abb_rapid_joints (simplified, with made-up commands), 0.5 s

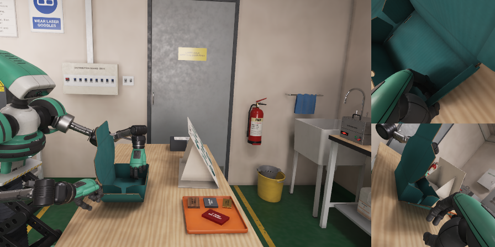R joints 49 55 -18 74 119 -82 -72, 568 -318 89, 15 46 -87, 28 83 49, 19, tips 15 30 124, 24 63 126, 6 64 125, -10 40 66, -21 39 59. L joints 73 16 -44 71 55 -104 -46, 588 114 28, -5 46 -88, -11 88 47, 9, tips 15 -42 121, 24 -66 124, 6 -66 124, -10 -44 56, -22 -42 51. Torso joints 169. Base. Camera 970 -1130 546, -11 97 -20, 99 12 3
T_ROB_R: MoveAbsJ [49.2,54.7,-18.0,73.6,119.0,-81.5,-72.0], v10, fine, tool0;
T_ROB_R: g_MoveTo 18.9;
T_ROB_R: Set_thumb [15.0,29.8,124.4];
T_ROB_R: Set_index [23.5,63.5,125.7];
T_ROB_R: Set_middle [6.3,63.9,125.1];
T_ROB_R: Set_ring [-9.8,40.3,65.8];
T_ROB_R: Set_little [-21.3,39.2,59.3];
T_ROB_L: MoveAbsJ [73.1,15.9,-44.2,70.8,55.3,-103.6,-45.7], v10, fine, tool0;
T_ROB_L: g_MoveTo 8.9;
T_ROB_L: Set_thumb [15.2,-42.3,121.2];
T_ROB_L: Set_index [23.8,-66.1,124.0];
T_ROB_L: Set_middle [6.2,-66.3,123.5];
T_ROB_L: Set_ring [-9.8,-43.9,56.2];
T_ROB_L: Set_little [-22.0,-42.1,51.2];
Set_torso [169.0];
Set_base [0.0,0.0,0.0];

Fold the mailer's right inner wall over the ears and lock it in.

T_ROB_R: MoveAbsJ [49.2,54.7,-18.0,73.5,119.0,-81.6,-72.0], v10, fine, tool0;
T_ROB_R: g_MoveTo 19.5;
T_ROB_R: Set_thumb [15.3,29.1,124.4];
T_ROB_R: Set_index [23.5,63.7,125.8];
T_ROB_R: Set_middle [6.3,64.0,125.7];
T_ROB_R: Set_ring [-9.9,40.4,65.8];
T_ROB_R: Set_little [-21.4,39.2,59.6];
T_ROB_L: MoveAbsJ [73.7,15.3,-44.6,70.0,55.0,-104.2,-45.5], v10, fine, tool0;
T_ROB_L: g_MoveTo 11.3;
T_ROB_L: Set_thumb [15.2,-41.2,121.2];
T_ROB_L: Set_index [23.8,-67.2,124.0];
T_ROB_L: Set_middle [6.3,-68.3,123.4];
T_ROB_L: Set_ring [-9.8,-43.9,57.2];
T_ROB_L: Set_little [-21.6,-42.0,51.6];
Set_base [0.1,0.0,0.0];
